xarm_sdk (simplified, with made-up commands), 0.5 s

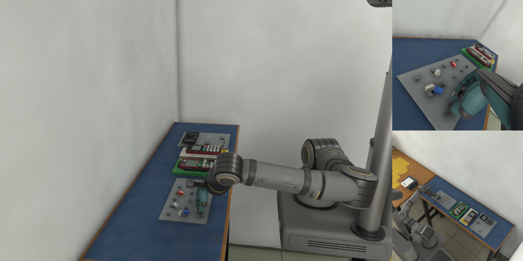R 417 238 7, 27 7 -96, 25 -97 0, 4, tips 15 26 90, 15 49 92, 6 36 58. Base. Camera 277 1026 538, 17 -92 -35, -98 -18 0
arm.set_servo_cartesian([416.7, 237.8, 7.2, 179.9, -16.2, 14.4])
arm.set_gripper_position(39)
arm.move_thumb(14.7, 26.4, 90.1)
arm.move_index(15.2, 48.9, 91.6)
arm.move_middle(5.6, 36.4, 57.9)
base.move(0.0, 0.0, 0.0)

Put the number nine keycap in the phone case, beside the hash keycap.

arm.set_servo_cartesian([416.3, 206.8, 33.2, 180.7, -16.2, 12.2])
arm.set_gripper_position(0)
arm.move_thumb(14.7, 28.7, 89.0)
arm.move_index(16.1, 46.3, 90.1)
arm.move_middle(5.6, 36.4, 58.5)
